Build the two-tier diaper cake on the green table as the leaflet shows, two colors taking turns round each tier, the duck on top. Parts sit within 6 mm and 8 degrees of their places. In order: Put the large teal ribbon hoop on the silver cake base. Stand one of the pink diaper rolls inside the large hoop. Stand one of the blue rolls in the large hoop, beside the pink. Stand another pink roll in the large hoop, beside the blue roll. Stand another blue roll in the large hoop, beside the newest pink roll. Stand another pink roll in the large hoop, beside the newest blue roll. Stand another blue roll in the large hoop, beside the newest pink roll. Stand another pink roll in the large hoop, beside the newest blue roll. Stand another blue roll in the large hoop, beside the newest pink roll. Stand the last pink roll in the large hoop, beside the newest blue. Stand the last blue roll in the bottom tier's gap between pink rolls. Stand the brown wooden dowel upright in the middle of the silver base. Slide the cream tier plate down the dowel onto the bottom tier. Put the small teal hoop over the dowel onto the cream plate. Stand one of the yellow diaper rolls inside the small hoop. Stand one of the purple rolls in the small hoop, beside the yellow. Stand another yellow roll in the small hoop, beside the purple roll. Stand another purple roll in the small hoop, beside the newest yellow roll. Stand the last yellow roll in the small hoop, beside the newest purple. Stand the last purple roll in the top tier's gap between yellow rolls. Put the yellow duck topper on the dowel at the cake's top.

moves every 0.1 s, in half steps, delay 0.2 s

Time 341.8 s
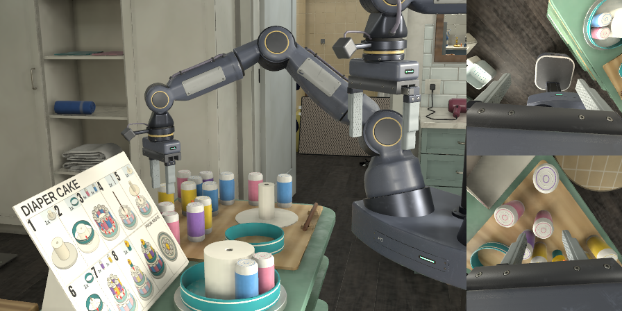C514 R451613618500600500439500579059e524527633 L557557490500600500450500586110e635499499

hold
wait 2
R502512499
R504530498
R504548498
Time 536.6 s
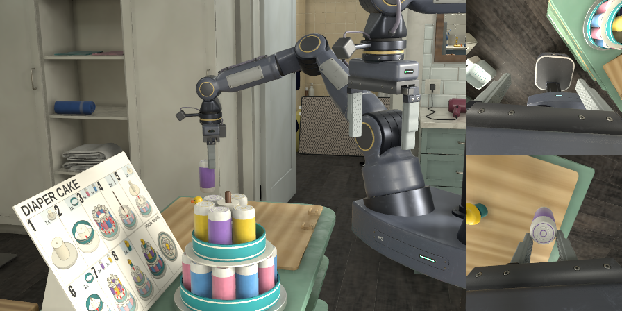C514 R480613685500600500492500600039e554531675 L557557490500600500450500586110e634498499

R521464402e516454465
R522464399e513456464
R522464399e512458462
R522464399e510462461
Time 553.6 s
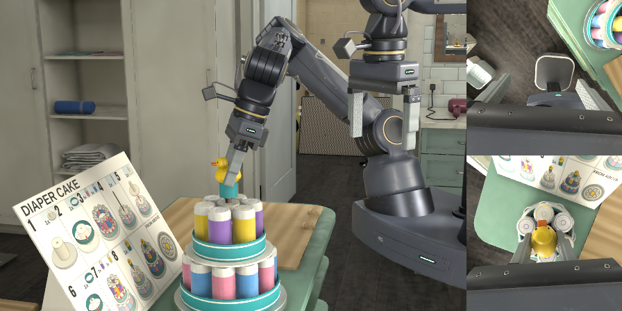C514 R493586535466594494484500599039e525522615 L557557490500600500450500586110e635499499

R503510501
R501510502
hold
hold
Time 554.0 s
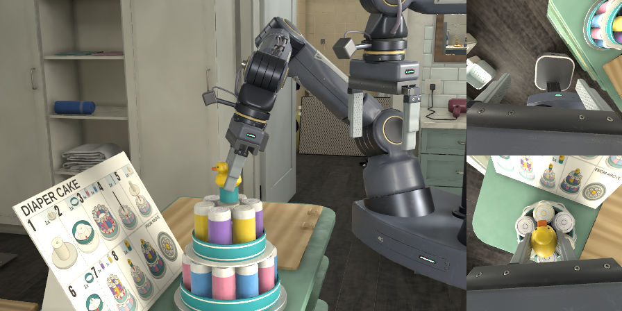C514 R493588535466594494484500599039e525522615 L557557490500600500450500586110e635499499

hold
R502498499500500500516
hold
R503498501
hold
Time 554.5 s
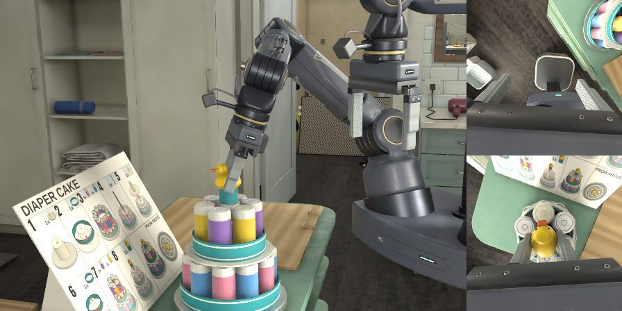C514 R493589535466594494484500599039e525522615 L557557490500600500450500586110e635499499

hold
hold
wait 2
R503478501
R503456501e505494502
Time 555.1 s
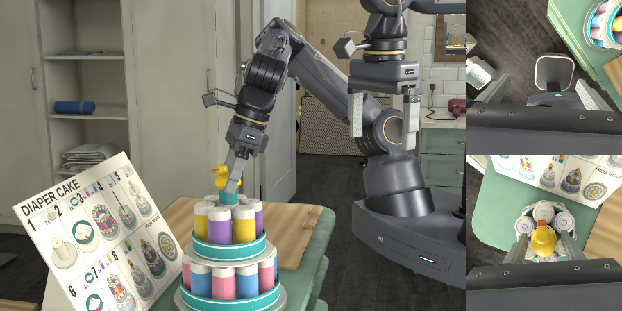C514 R493588535466594494484500599055e525522615 L557557490500600500450500586110e635499499

R503430501e509490501
R503418503
R516420513
R533434527
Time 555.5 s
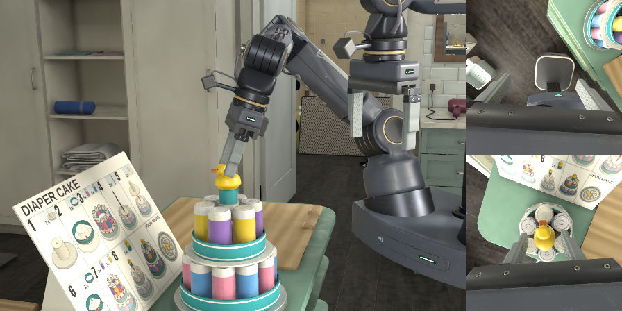C514 R493575535466594494484500599055e527519616 L557557490500600500450500586110e635499499

R551452543
R567466556e550466555
R575478564e559466562
R576484566
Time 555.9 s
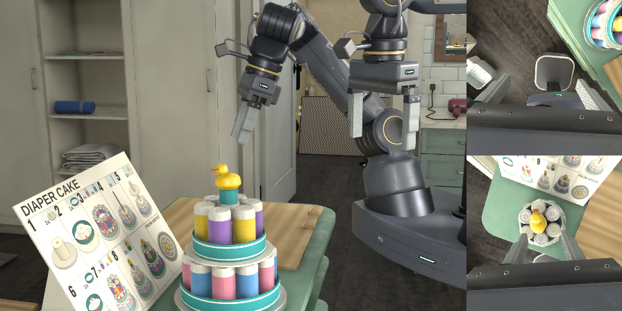C514 R503564543466594494484500599055e537512624 L557557490500600500450500586110e635499499

R570488557
R563490551
R547492539
R533494527
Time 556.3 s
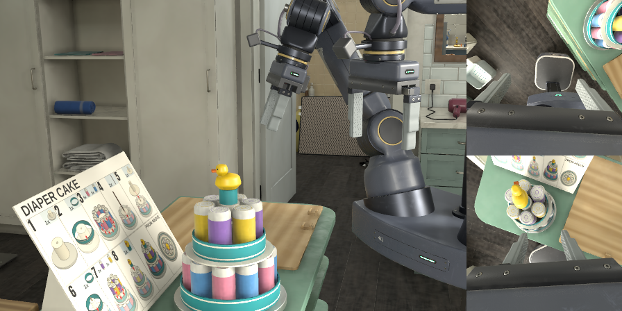C514 R517561556466594494484500599055e554504636 L557557490500600500450500586110e635498499

R516498513
hold
hold
hold
